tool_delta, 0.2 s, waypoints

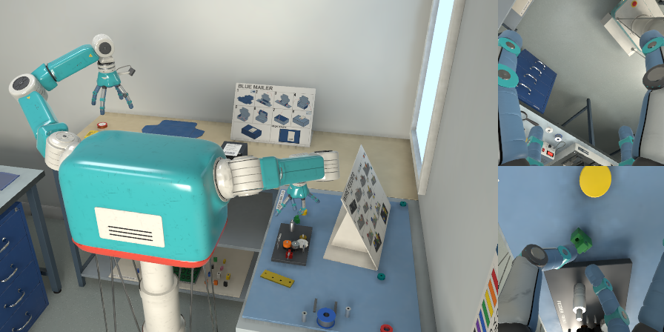R 186 1109 1605, 0 100 -1, 46 -1 -89, 16, tips 0 -14 123, 96 0 108, 0 15 123, -96 0 109. L -496 689 1671, 0 100 0, 97 0 -23, 126, tips 0 73 123, 73 0 123, 0 -73 123, -73 0 123. Base. Camera 1175, 0 49 87, 100 0 0

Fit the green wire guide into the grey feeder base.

R500498514500500500494t500504498i499500501m500495498r500500500 L500500500 B500500500
